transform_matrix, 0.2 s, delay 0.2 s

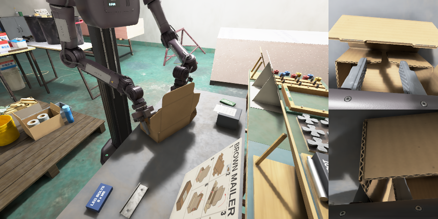R 437 -98 31, 55 -2 -83, 4 100 0, 27. L 442 121 79, 1 3 -100, 100 -6 1, 51. Base. Camera 951 -505 605, -59 58 -56, 70 71 0
right matrix: -0.833 0.042 0.551 0.437 0.037 0.999 -0.019 -0.098 -0.551 0.004 -0.834 0.031; gripper: 0.027
left matrix: 0.055 0.998 0.013 0.442 0.998 -0.055 0.027 0.121 0.028 0.012 -1.000 0.079; gripper: 0.051
base: 0.000 0.000 0.000

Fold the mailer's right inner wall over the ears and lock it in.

right matrix: -0.836 0.047 0.546 0.437 0.039 0.999 -0.027 -0.108 -0.547 -0.001 -0.837 0.030; gripper: 0.008
left matrix: 0.055 0.998 0.001 0.439 0.998 -0.055 0.031 0.123 0.031 -0.001 -1.000 0.069; gripper: 0.052
base: 0.000 0.000 -0.001
